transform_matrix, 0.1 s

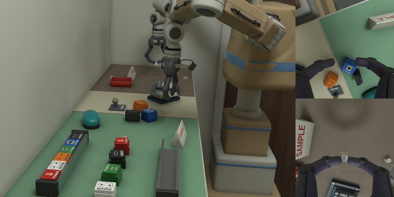R 429 -335 927, 0 -1 -100, -95 -30 0, 10, tips 0 -14 130, 0 13 130. L 338 276 948, 0 0 -100, 27 96 0, 39, tips 0 29 130, 0 -27 131. Base. Camera 320 1509 1355, 7 -94 -32, -100 -9 4
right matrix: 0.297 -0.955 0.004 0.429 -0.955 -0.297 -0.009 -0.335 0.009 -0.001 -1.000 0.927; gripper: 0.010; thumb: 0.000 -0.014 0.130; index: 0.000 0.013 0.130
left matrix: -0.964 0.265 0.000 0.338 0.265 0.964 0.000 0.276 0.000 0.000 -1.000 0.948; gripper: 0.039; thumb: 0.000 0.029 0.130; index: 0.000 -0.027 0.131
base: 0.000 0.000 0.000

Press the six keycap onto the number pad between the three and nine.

right matrix: 0.666 -0.746 -0.004 0.405 -0.746 -0.666 0.001 -0.268 -0.003 0.003 -1.000 0.927; gripper: 0.000; thumb: 0.000 -0.009 0.127; index: 0.000 0.005 0.126
left matrix: -0.964 0.265 0.001 0.338 0.265 0.964 0.000 0.277 -0.001 0.000 -1.000 0.948; thumb: 0.000 0.028 0.130; index: 0.000 -0.027 0.130
